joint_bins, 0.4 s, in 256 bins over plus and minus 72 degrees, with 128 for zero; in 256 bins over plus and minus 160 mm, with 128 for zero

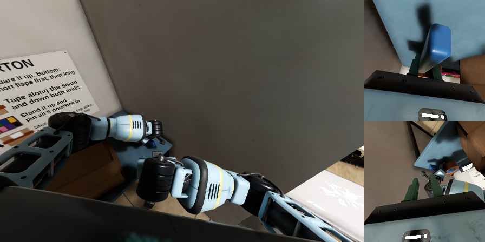R joints 56 -6 -77 115 12 -108 75, 325 140 230, 60 27 -75, -28 95 11, 30. L joints 84 29 -112 76 48 -81 127, 551 321 67, 29 57 -76, -89 45 0, 22. Torso joints 518. Base. Head 9 41. Camera 93 13 650, 74 11 -66, 15 -99 0

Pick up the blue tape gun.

128 128 128 128 128 128 128 70 140 139 128 153 130 116 121 0 127 128 128 128 128 128
